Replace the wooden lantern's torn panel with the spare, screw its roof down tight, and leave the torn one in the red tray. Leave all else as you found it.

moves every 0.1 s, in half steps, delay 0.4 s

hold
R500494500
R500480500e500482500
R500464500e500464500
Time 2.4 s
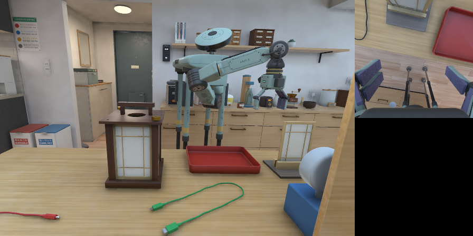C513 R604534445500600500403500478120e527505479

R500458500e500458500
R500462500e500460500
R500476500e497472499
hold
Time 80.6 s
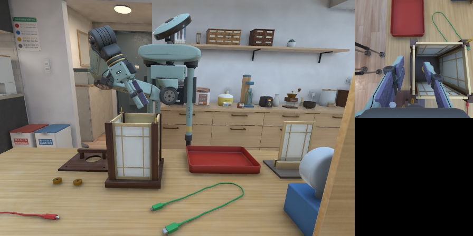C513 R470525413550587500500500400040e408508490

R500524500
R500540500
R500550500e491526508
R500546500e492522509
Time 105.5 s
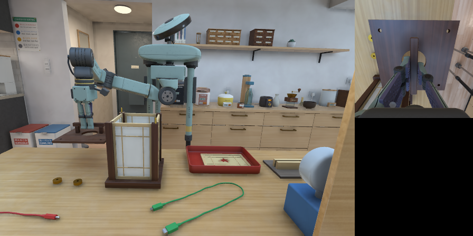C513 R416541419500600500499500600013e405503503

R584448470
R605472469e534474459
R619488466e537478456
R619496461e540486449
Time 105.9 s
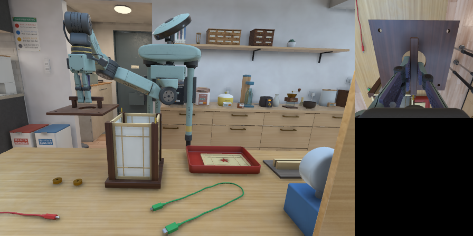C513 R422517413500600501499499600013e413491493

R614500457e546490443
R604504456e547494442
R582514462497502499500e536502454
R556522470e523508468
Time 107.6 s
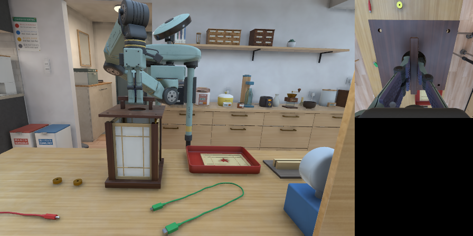C513 R469519396499600501499499600013e430489471

R500510500
R501510502
R499508503500500500527
R498504501
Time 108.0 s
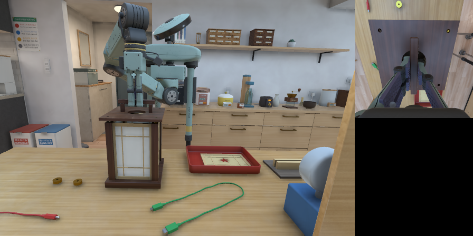C513 R468521396499600501499499600013e429490471

hold
hold
hold
hold
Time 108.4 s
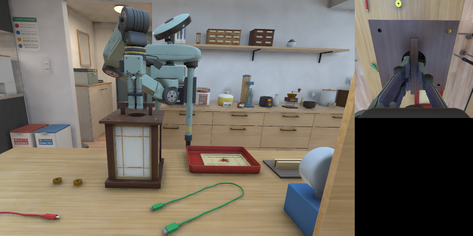C513 R468523397499600500499500600015e428491472

hold
hold
R500486500
R500470500
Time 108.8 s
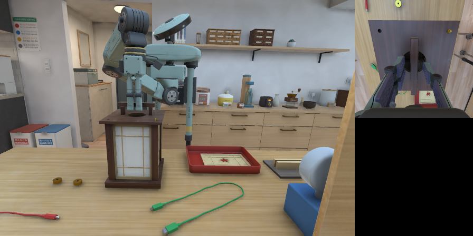C513 R468523397499600501499499600040e428491472

R497458499500496500500
R487454498500490500500e513480502
R459466496500476500500e501488506
R429488493500460500500e487506510
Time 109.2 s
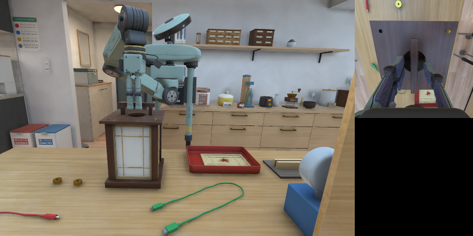C513 R468520396499600501499499600040e429490471

R401516488500442500500e474528511
R386540483500426500500e467540510
R389560481500414500500e466546506
R396574480498406501500e466552506
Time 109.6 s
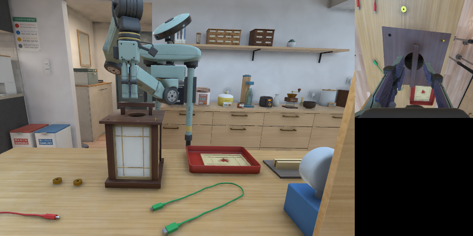C513 R460513396500600501482499598040e429488472

R406586478498402501500e470558504
R415596478498400501500e475558501
R425606479498398501500e477560497
R432610479499400503500e482560497
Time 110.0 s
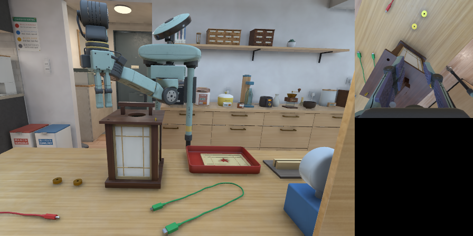C513 R436525391500600500428500570040e422498473

R440610480499410503500e487556498
R441614479498414501500e492558493
R448606479500428500500e499550491
R458586483498446501500
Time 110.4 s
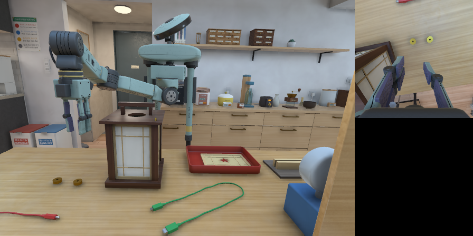C513 R420547386500600500400500503040e418511473

R470562488498462501500
R480536493498478501500
R491516496
hold
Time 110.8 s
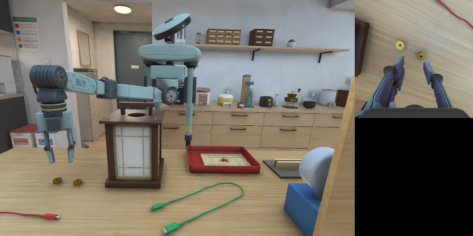C513 R408569382501600501413501451040e417522471

hold
hold
R500508500501500502494
R500516500
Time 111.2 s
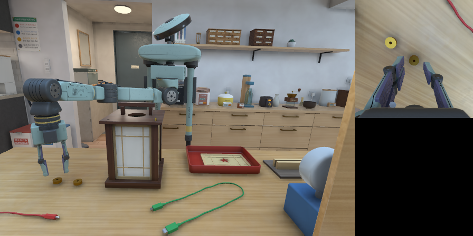C513 R406574381501600500418501443040e418524470

R500530500
R500536500
R500532500
R498522501
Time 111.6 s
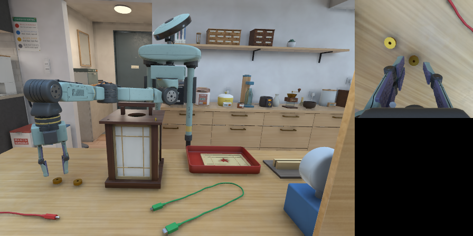C513 R406576381500600501418500443034e418525470

R498510501498500501500
hold
hold
R502500499500500500466
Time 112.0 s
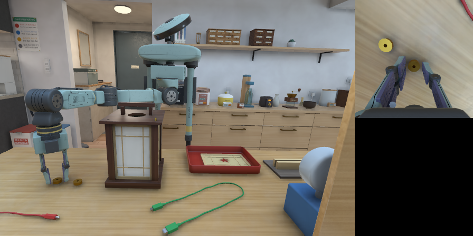C513 R406582381500600501418500443034e417529470

hold
R500500500
hold
hold
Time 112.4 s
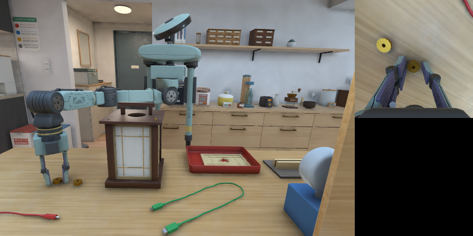C513 R406583381499600500418499443034e417529471

hold
hold
hold
R500484500500498500500
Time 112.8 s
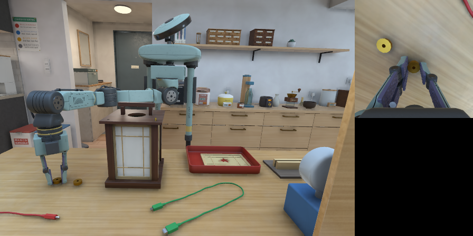C513 R406583381499600500418499443024e417529471

R504466500500490500500
R518438499500472500500e504464495
R531414498500452500500e507454496
R545394497500432500500e513446490
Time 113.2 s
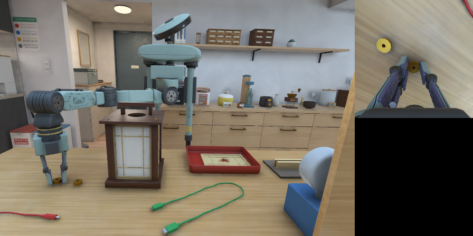C513 R405582381499600500418499443024e417529471

R556386497502416499500e521442488
R565388497502406499500e526442485
R569388495502400499500e533444481
R571390495500394500500e535448477
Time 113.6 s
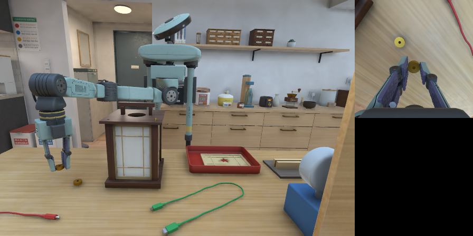C513 R412564381499600499442499418024e418519470

R579396496500390500500e540450477
R588404495500386500500e545452474
R599416496502388499500e551458473
R613434495502390499500e551468473
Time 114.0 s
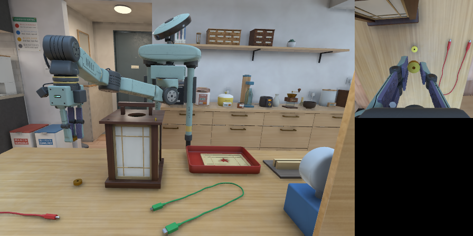C513 R426540380500600499512499401024e425507466

R620454495500394500500e547476473
R623472493500400500500e547482473
R629480492500406500500e552486470
R619488493500424500500e551490473
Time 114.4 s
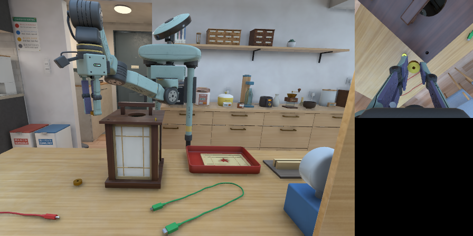C513 R448521380500600500583500444024e435498461

R604492495500440500500e547494477
R574494496499458498500e536496482
R545496497499476498500e522496490
R518498499
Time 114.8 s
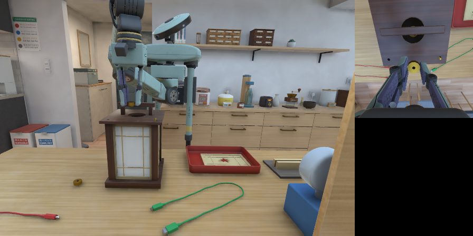C513 R475516379499600500600501508024e446495455

hold
hold
R498508501
R500518500
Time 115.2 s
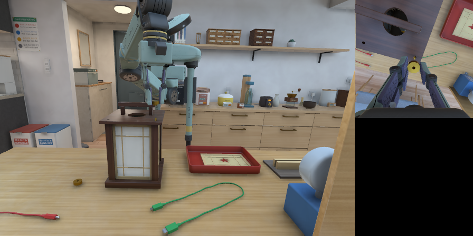C513 R486515379500600500595500530024e452494452

R498530501
R499538503
R501534502
R500524500
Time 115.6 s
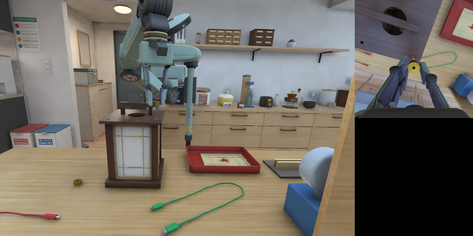C513 R486517379500600500596500529024e451495453

R500516500
R500510500
hold
R500502500
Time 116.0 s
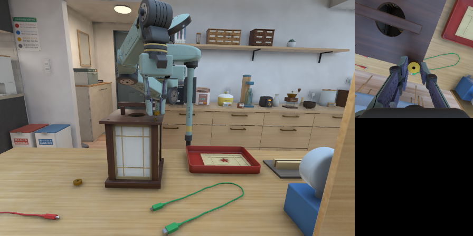C513 R486524379500600500596500529024e447499452

hold
hold
R500502500500500500504
R500504500500504500500
